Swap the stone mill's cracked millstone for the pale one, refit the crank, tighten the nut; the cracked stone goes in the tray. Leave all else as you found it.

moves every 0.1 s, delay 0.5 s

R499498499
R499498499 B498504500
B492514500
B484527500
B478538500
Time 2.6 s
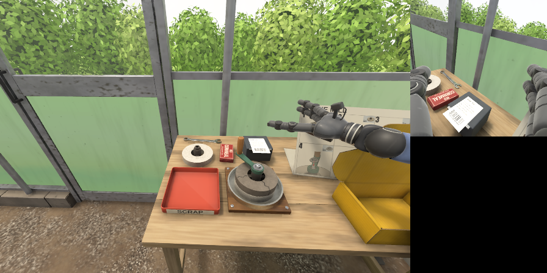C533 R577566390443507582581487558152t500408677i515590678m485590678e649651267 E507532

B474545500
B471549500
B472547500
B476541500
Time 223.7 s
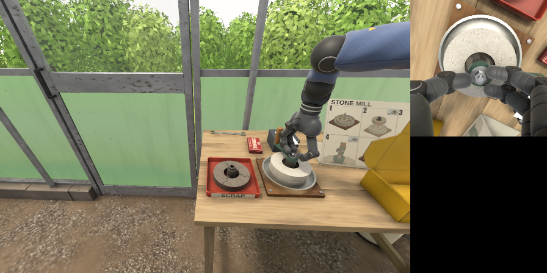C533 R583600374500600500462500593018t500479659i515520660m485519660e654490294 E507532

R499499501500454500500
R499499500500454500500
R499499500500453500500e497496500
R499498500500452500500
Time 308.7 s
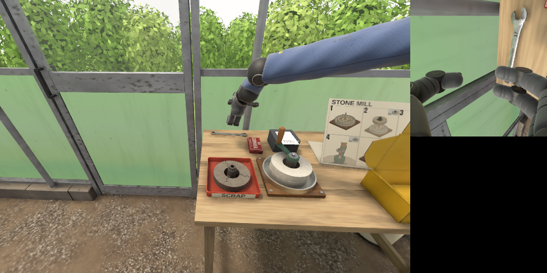C533 R534590451493564576485575436045t500465659i515533660m485533660e623494327 E507532

done
